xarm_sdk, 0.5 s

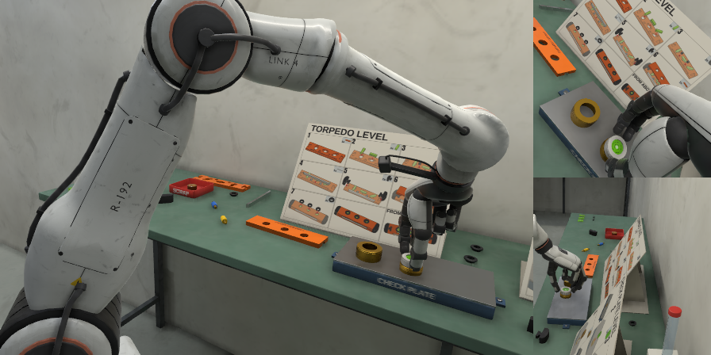R 671 -80 869, 0 -1 -100, 78 63 -1, 40, tips 22 36 177, 34 97 178, 9 97 178, -15 60 80, -31 59 72. Base. Camera 13 -413 1205, 60 75 -28, 79 -62 5
arm.set_servo_cartesian([671.3, -79.5, 869.2, -179.7, 0.4, 129.0])
arm.set_gripper_position(248)
arm.move_thumb(21.6, 35.9, 176.9)
arm.move_index(33.9, 97.3, 177.8)
arm.move_middle(9.3, 96.8, 177.8)
arm.move_ring(-14.5, 60.2, 79.7)
arm.move_little(-31.1, 59.3, 72.4)
base.move(0.0, 0.0, 0.0)

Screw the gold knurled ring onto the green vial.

arm.set_servo_cartesian([659.2, -39.1, 895.3, -179.8, 0.5, 141.8])
arm.set_gripper_position(415)
arm.move_thumb(21.6, 22.9, 176.9)
arm.move_index(33.9, 110.2, 177.8)
arm.move_middle(9.3, 109.7, 177.8)
arm.move_ring(-14.4, 57.2, 91.1)
arm.move_little(-29.6, 55.7, 81.2)
